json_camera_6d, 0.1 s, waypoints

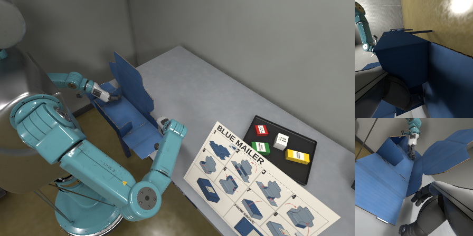R -55 67 972, 8 48 88, -47 -76 45, 59, tips 15 10 124, 21 84 125, 4 84 125. L -324 -114 1129, 58 -4 81, -67 -59 45, 0, tips 17 -36 124, 23 -49 125, 4 -49 123. Base. Camera 1622, 1 -62 -79
{"right": {"position": [-0.055, 0.067, 0.972], "rotation": [-0.880, 0.445, -0.165, -0.468, -0.759, 0.454], "gripper": 0.059, "thumb": [0.015, 0.010, 0.124], "index": [0.021, 0.084, 0.125], "middle": [0.004, 0.084, 0.125]}, "left": {"position": [-0.324, -0.114, 1.129], "rotation": [-0.460, 0.809, 0.366, -0.674, -0.586, 0.450], "gripper": 0.000, "thumb": [0.017, -0.036, 0.124], "index": [0.023, -0.049, 0.125], "middle": [0.004, -0.049, 0.123]}, "base": [0.000, 0.000, 0.000]}

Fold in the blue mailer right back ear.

{"right": {"position": [-0.088, 0.051, 0.989], "rotation": [-0.883, 0.431, -0.186, -0.466, -0.755, 0.461], "gripper": 0.059, "thumb": [0.015, 0.010, 0.124], "index": [0.021, 0.085, 0.125], "middle": [0.004, 0.084, 0.125]}, "left": {"position": [-0.324, -0.111, 1.140], "rotation": [-0.446, 0.806, 0.390, -0.672, -0.589, 0.449], "gripper": 0.000, "thumb": [0.017, -0.054, 0.117], "index": [0.020, -0.037, 0.119], "middle": [0.004, -0.049, 0.122]}, "base": [0.000, 0.000, 0.000]}
